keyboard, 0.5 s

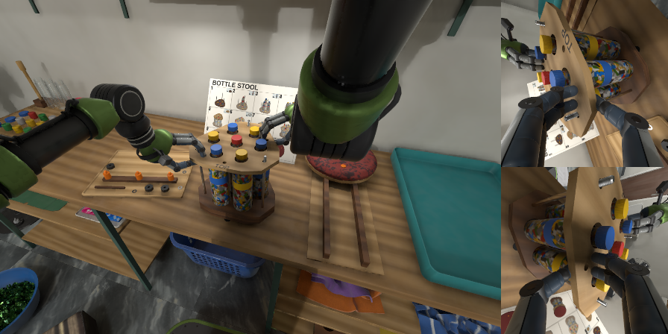R 52 385 587, -78 61 -16, -59 -79 -17, 15, tips 0 -15 144, 12 18 146, -12 16 145. L -148 387 505, 69 60 40, -54 80 -27, 15, tips 0 15 144, 12 -18 145, -12 -17 145. Base. Camera 604, 0 64 77, 100 0 0

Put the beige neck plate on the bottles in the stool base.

R> d1 r1 x15 thumb 0 -20 13 index 0 19 9 middle 0 17 8 L> r1 x14 thumb 0 19 13 index 0 -18 8 middle 0 -18 8
